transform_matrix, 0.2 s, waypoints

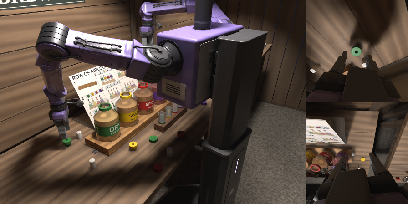R 580 -252 318, 0 0 -100, 35 -94 -1, 74. L 472 406 71, -1 0 -100, 80 -61 -1, 60. Base. Camera -410 757 671, 61 -64 -46, -73 -68 -1
right matrix: 0.936 0.351 -0.003 0.580 0.351 -0.936 0.005 -0.252 -0.001 -0.005 -1.000 0.318; gripper: 0.074
left matrix: 0.605 0.796 -0.007 0.472 0.796 -0.605 0.000 0.406 -0.005 -0.006 -1.000 0.071; gripper: 0.060
base: 0.000 0.000 0.000

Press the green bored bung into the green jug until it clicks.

right matrix: 0.936 0.351 -0.003 0.579 0.351 -0.936 0.005 -0.253 -0.001 -0.006 -1.000 0.318
left matrix: 0.605 0.796 -0.003 0.472 0.796 -0.605 0.003 0.409 0.001 -0.004 -1.000 0.064
